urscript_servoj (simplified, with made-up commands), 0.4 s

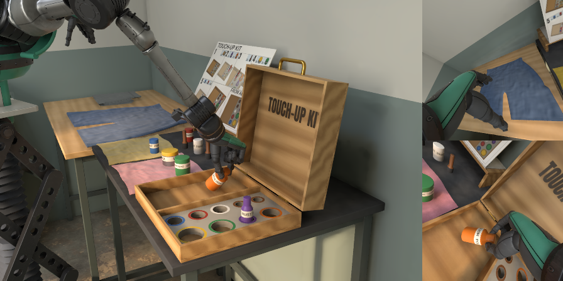R joints -22 104 -35 87 33 11 70, 342 -588 74, 1 0 -100, 100 -2 1, 8, tips 15 31 124, 15 62 125, 6 45 62, -10 42 56, -22 42 51. L joints 67 71 -48 116 -112 82 -141, 479 287 383, 0 0 -100, -100 1 0, 96, tips 15 12 123, 21 -106 124, 4 -106 125, -13 -107 122, -28 -104 102. Torso joints 386. Base. Camera -451 -1261 509, 70 64 -31, 66 -75 -3
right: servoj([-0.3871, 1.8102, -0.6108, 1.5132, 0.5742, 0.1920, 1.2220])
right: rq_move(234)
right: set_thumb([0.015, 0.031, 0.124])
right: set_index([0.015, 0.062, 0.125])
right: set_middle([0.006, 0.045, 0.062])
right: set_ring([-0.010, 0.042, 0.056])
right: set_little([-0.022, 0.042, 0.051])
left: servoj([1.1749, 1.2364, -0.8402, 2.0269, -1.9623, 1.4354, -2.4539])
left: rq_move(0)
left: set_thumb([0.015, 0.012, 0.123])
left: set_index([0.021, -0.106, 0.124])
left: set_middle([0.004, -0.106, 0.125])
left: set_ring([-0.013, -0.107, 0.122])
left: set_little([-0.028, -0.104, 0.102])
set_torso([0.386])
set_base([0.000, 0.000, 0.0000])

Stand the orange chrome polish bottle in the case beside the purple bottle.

right: servoj([-0.2765, 1.8284, -0.6987, 1.5905, 0.6147, 0.1452, 1.1784])
right: rq_move(255)
right: set_thumb([0.015, 0.038, 0.121])
right: set_index([0.016, 0.054, 0.123])
right: set_middle([0.006, 0.045, 0.063])
right: set_ring([-0.011, 0.042, 0.056])
right: set_little([-0.021, 0.041, 0.051])
set_base([0.000, 0.000, 0.0001])
